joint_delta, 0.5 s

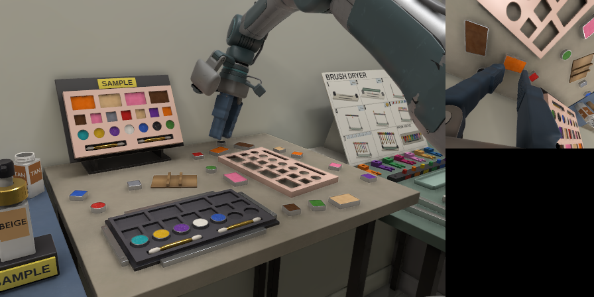R joints 41 54 55 17 76 -48, 611 -403 52, 13 27 -95, -6 96 26, 29. Torso joints 121. Base. Camera 132 315 291, 51 -80 -31, -84 -55 2

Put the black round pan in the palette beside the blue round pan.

R525548436559419572500
